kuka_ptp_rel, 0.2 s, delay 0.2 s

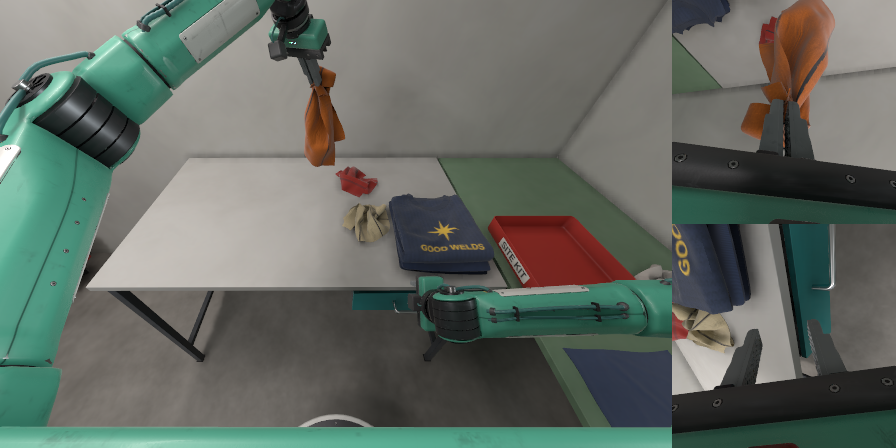R joints 67 55 -105 137 16 -78 5, 459 -208 884, 62 1 -78, -78 -1 -62, 45. L joints 104 15 -74 60 82 -85 20, 793 50 1297, 44 -23 -87, 44 90 -1, 3. Torso joints 675. Base. Head 0 45. Camera 137 -1 1469, 70 0 -71, 0 -100 0

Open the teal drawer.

R: PTP_REL {A1 -5.37, A2 0.31, A3 -2.04, A4 -4.73, A5 -11.79, A6 2.97, A7 4.91}
L: GRIP(0.0)
